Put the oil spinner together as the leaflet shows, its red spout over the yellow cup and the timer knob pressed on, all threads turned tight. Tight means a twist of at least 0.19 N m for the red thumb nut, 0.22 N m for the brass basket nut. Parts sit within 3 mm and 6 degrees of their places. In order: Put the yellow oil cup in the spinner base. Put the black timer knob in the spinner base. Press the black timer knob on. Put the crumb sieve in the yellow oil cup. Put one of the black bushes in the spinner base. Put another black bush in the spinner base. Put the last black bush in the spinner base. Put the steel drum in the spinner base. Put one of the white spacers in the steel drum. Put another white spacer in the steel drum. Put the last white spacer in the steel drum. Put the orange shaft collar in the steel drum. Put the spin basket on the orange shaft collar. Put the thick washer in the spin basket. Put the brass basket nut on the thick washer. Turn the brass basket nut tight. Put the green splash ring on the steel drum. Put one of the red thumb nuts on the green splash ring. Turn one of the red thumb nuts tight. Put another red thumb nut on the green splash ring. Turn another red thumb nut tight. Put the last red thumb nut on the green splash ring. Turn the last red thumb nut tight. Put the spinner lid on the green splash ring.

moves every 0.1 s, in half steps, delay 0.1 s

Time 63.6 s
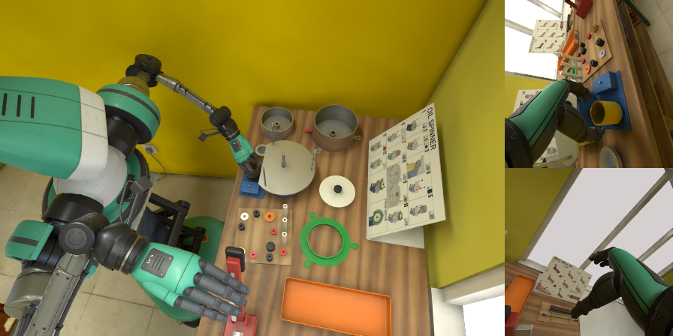C560 R475640276547586481580449467096t515488623i521606624m504606625r487607622l472604602e389651231 L480763407540591508476503597062t515492624i524415626m506415625r490459564l478461558e389702474

L491476463496486501500t500496500i500502500m500502500r500500501
L488470435493478502500i500501500m500501500
L490472411493472504500t500497500i500503500m500503500
L494482395493470504500t500496500i500504500m500503500
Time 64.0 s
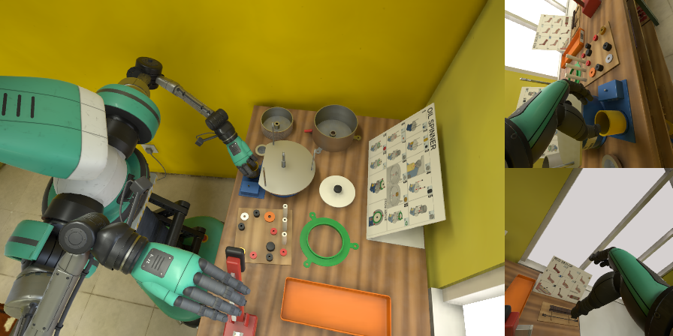C560 R475640276547586481580449467096t515488623i521606624m504606625r487607622l472604602e389651231 L478759400539592509467505594051t515486625i524420626m506420625r490460566l479461560e390705473

L500494388491468504500t501491499i499506499m500505499r500500497l500500498e550606435
L505500386489468503500t500498500i500502500m500502500r501500500l500501500e540628403
L510504385489468503500t500496500i500503500m500503500r501500500
L513508386491468504500t500502500i500499500m500500501r500500501l500500501
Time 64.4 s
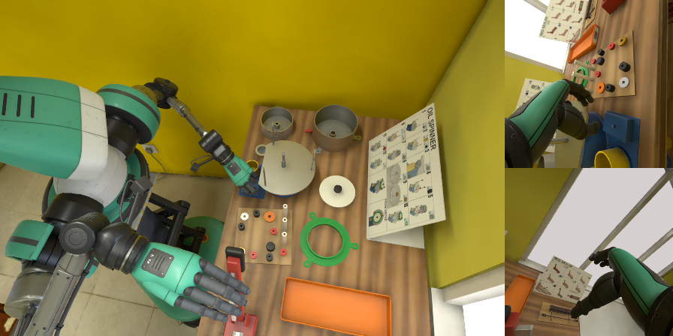C560 R475640276547586481580449467096t515488623i521606624m504606625r487607622l472604602e389651231 L478757378534594511447509585039t515479624i523426625m506425625r490460565l479461558e400724461

L520512385491468504500m500499500
L526518387491468502500t500502500m500499500
L531522390491468502500
L534526395489468503500
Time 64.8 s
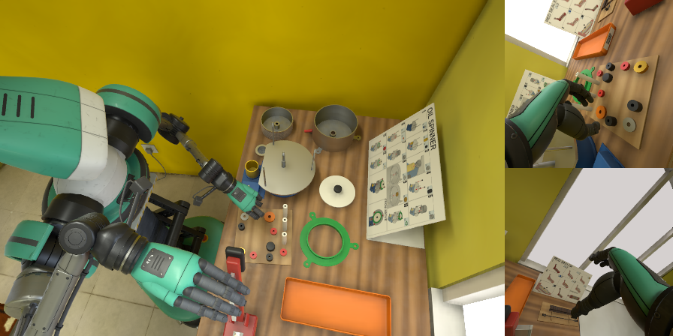C560 R475640276547586481580449467096t515488623i521606624m504606625r487607622l472604602e389651231 L482759355528595513430512570041t515481624i523425625m506425625r490460566l479461559e408743433

L538530402491470504500e530514394
L539538413491472502500e552496427
L536538435494478500500e560486460
L527536461496484501500e549486486
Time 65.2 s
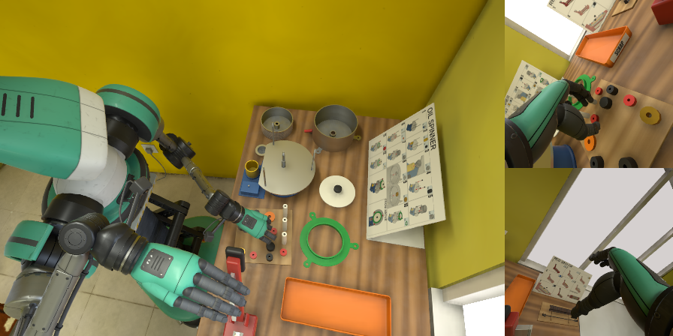C560 R475640276547586481580449467096t515488623i521606624m504606625r487607622l472604602e389651231 L490765334523597512416513553041t515481624i523425625m506425625r490460566l479461559e415747411

L515524483496492501500e532490498
hold
hold
hold
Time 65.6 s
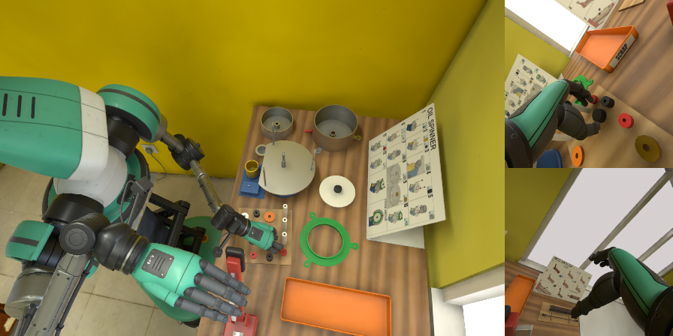C560 R475640276547586481580449467096t515488623i521606624m504606625r487607622l472604602e389651231 L494770329522597512412514546041t515481624i523425625m506425625r490460566l479461559e423745409

hold
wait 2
L501500502
hold
hold
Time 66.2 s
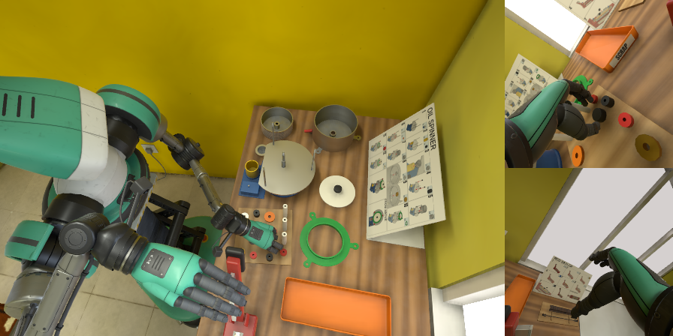C560 R475640276547586481580449467096t515488623i521606624m504606625r487607622l472604602e389651231 L494770329522597511413514546041t515481624i523425625m506425625r490460566l479461559e423745410

hold
L501514502
L505526503
L505534503
L506530502
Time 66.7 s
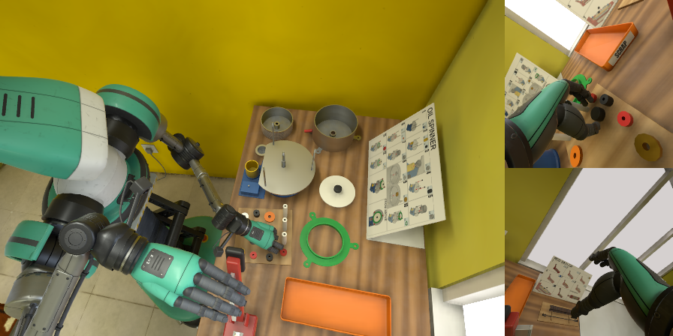C560 R475640276547586481580449467096t515488623i521606624m504606625r487607622l472604602e389651231 L494772330522597511412514546041t515481624i523425625m506425625r490460566l479461559e422745410

L503520503
hold
hold
hold
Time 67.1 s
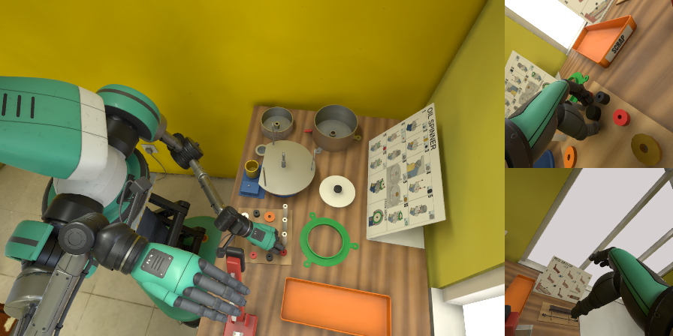C560 R475640276547586481580449467096t515488623i521606624m504606625r487607622l472604602e389651231 L495776330522597511413515546041t515481624i523425625m506425625r490460566l479461559e422745411

Lt500497500i500502500m500503500
Lt500495500i500504500m500505500
Li500504500m500505500
Lt500496500i500504500m500505500
Lt500496500i500504500m500505500
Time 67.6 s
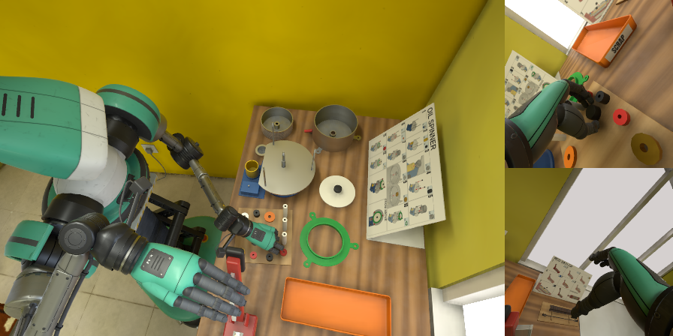C560 R475640276547586481580449467096t515488623i521606624m504606625r487607622l472604602e389651231 L495776330522597511412514546034t515478624i523429625m506430625r490460566l479461559e422745411

Lt500496500i500504500m500505500
Lt500496500i500504500m500505500
Lt500501500i500504500m500500499
Lt501496499i500501500m500502499
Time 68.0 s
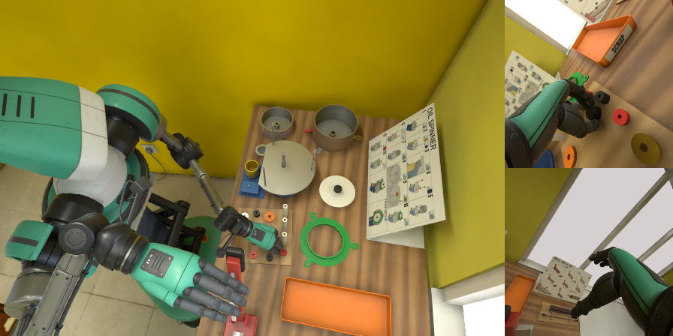C560 R475640276547586481580449467096t515488623i521606624m504606625r487607622l472604602e389651231 L495776330522597511412514546027t515476625i523433625m506434626r490460566l479461559e422745411

L500502500t501491498i500502499m500505498r500500499l500500499
Lt502485497i499504499m500507498r500500497l501500497
Lt502485496i499506498m500507497
L500500500m500508497r500500497l501499497
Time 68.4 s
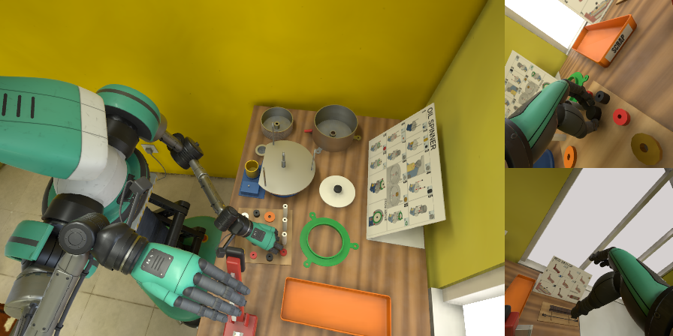C560 R475640276547586481580449467096t515488623i521606624m504606625r487607622l472604602e389651231 L495776330522597511412514546026t515475624i524433625m506435625r490460564l479461558e422745411

L498490499r500500497l501500498
L497480497t501488498m499507498l500500498
L495474497t500490498i500504499m499506498r500500497l500500498
L495476497l500500498
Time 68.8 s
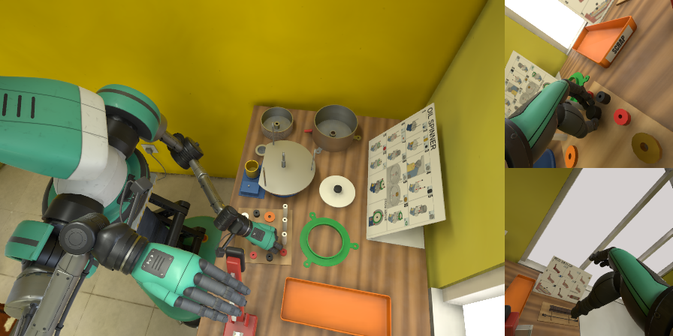C560 R475640276547586481580449467096t515488623i521606624m504606625r487607622l472604602e389651231 L495775330522597511412514546025t515474624i523434625m507435625r490460561l479461555e422745411

L496484499r500499497l500499498
Ll500499498
hold
Lr499499499l500499499
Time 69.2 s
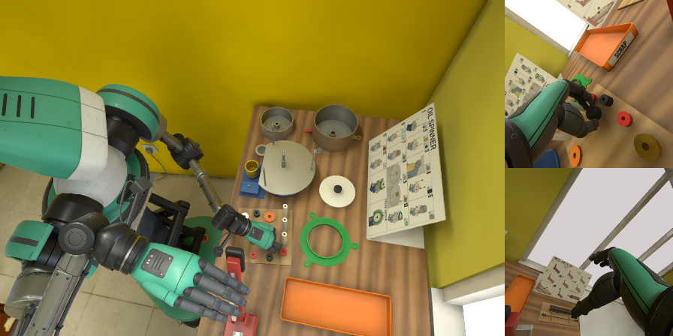C560 R475640276547586481580449467096t515488623i521606624m504606625r487607622l472604602e389651231 L494771329522597511413515546025t515474624i524434625m506435625r490459558l479460552e422745410

hold
L495496505
L487488511500502500500r500499499l500499499
L476478529502506501500
L462470550502510501500
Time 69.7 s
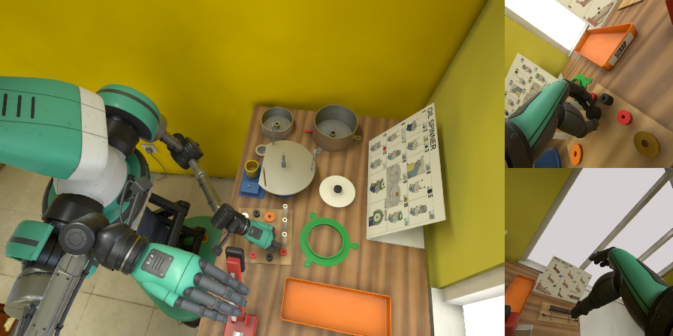C560 R475640276547586481580449467096t515488623i521606624m504606625r487607622l472604602e389651231 L493771330522597511413515547025t515474624i524434625m506435625r490458556l478458551e421745411

L453468570500514500500
L451472584499516502500t500487497i499505499r500499500e475484603
L455476592499516502500t501486497i499506499m500507498e474470613
L462482598501516502500
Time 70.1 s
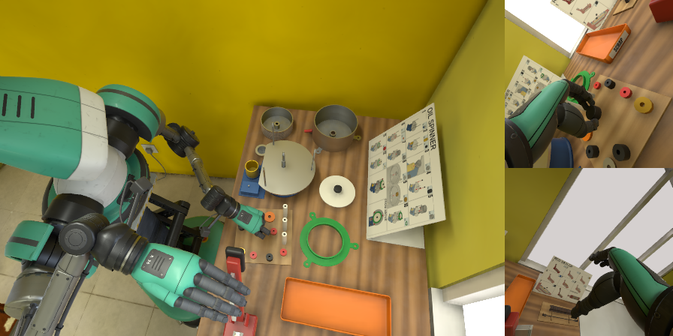C560 R475640276547586481580449467096t515488623i521606624m504606625r487607622l472604602e389651231 L484765343523597509417515554025t515474624i524434625m506435625r490458556l478458551e416744426

L468484599502516501500t501486496
L475488603502516501500m500508497
L483492603500516500500i499507498
L491496605499516502500
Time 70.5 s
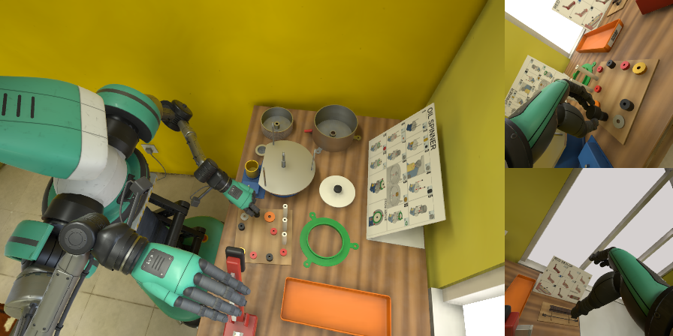C560 R475640276547586481580449467096t515488623i521606624m504606625r487607622l472604602e389651231 L477762363524597507424514563025t515474624i524433625m506434626r490457556l478458551e410733451

L497504598499514502500
L504514588502512501500t501488497i499506498m500507497
L508522564502510501500t501489498i499505499m500506498
L506522539500508500500t501490498i499504499
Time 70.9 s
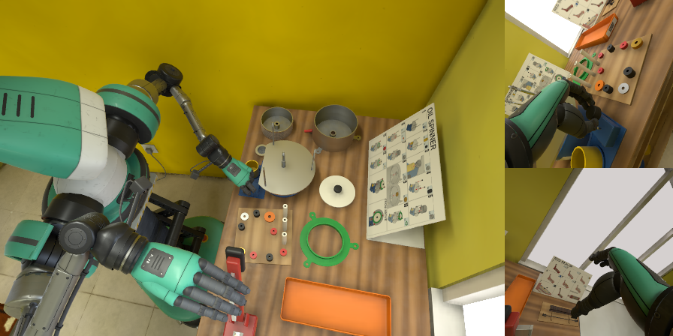C560 R475640276547586481580449467096t515488623i521606624m504606625r487607622l472604602e389651231 L476762383524597505430514570025t515474624i524434625m506435625r490457556l478458551e406707471

L506516518
hold
hold
hold
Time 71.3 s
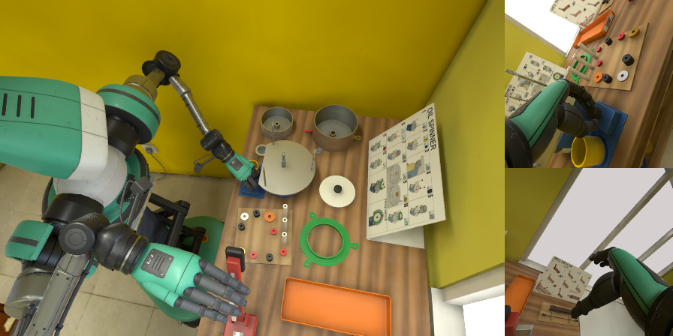C560 R475640276547586481580449467096t515488623i521606624m504606625r487607622l472604602e389651231 L477766388525597504433514572025t515474624i524434625m507435626r490457556l478458551e406700474

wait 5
L498500499
hold
hold
hold
L500502500
L502504501
L501508502
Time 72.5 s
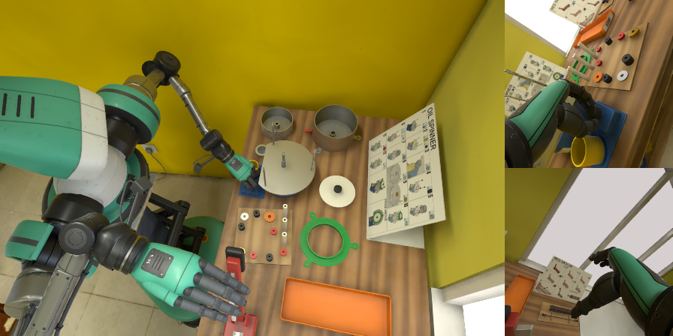C560 R475640276547586481580449467096t515488623i521606624m504606625r487607622l472604602e389651231 L477766388525597504432514572025t515474624i524434625m507435626r490457556l478458551e406701474

L499510502
L500512500
L500510500
L500510500
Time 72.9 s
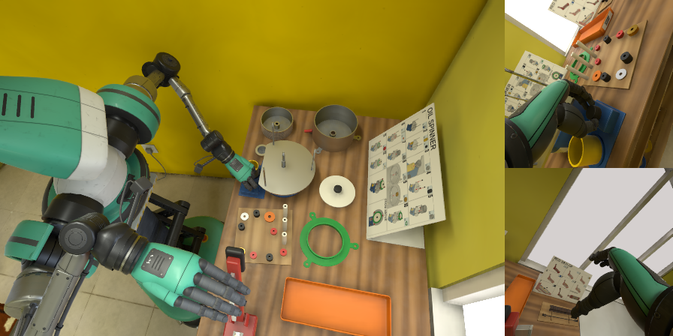C560 R475640276547586481580449467096t515488623i521606624m504606625r487607622l472604602e389651231 L477768388525597504433514572025t515474624i524434625m507435626r490457556l478458551e405702474

L500510500
L500508500
hold
hold
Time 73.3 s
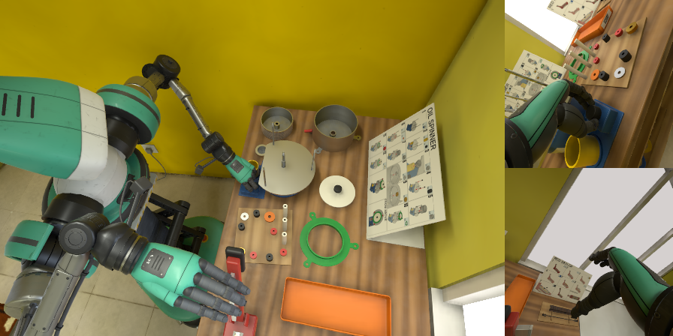C560 R475640276547586481580449467096t515488623i521606624m504606625r487607622l472604602e389651231 L477770388525597504433514572025t515475624i524434625m507435625r490457556l478458551e405704473

Lt501492498i500503499m500504498
L500500500t500497500i500501500m500501500
Lt500501500i500499500m500499500
L500496500t500501500i500499500m500499500
L498484499t500502500i500498500m500498500
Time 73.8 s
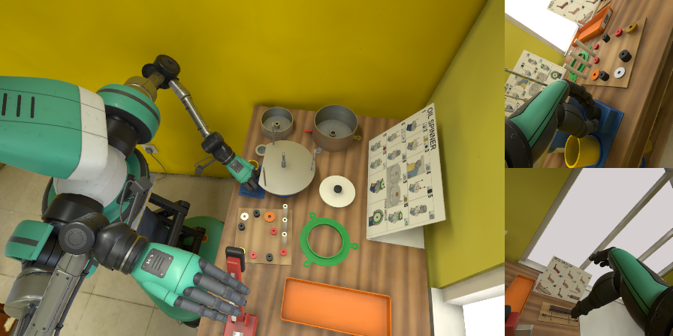C560 R475640276547586481580449467096t515488623i521606624m504606625r487607622l472604602e389651231 L477770388525597504432514572028t514476624i524433625m507434626r490457556l478458551e405704473

L497470505t500502500i500497500m500498500
L491472518t500505500i500494500m500493500r500501501l500501501
L484482531t500504500r500500503l501503503e488448515
L484500531r500501504l501502505e473474509
